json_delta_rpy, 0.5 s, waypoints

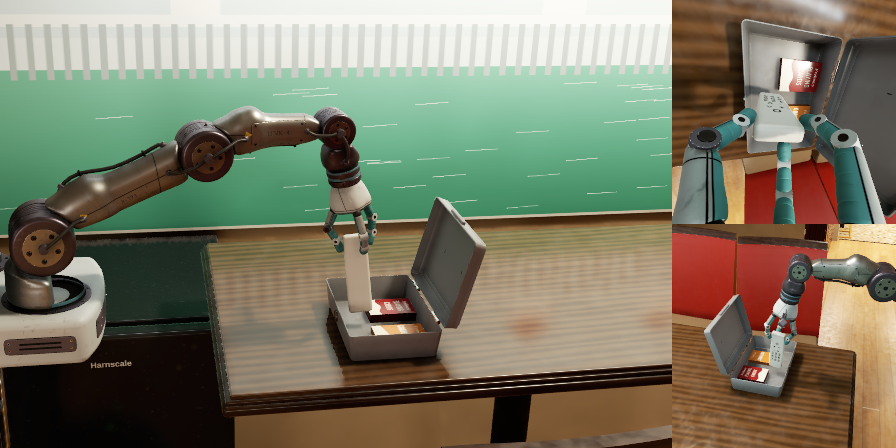R 607 80 1187, 25 3 -97, 89 -41 21, 40, tips 0 -37 124, 21 12 125, -16 9 123. Camera 253 -1485 1830, 18 92 -35, 98 -18 3

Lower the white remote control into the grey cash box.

{"arm": {"position": {"x": -6.0, "y": 50.4, "z": -9.9}, "rotation": {"roll": 0.9, "pitch": 0.8, "yaw": 1.7}, "grip": 0.21, "thumb": {"thumb_x": 0.0, "thumb_y": 6.8, "thumb_z": -0.8}, "index": {"index_x": -8.1, "index_y": -4.9, "index_z": -2.8}, "middle": {"middle_x": 0.2, "middle_y": 0.5, "middle_z": 0.0}}}
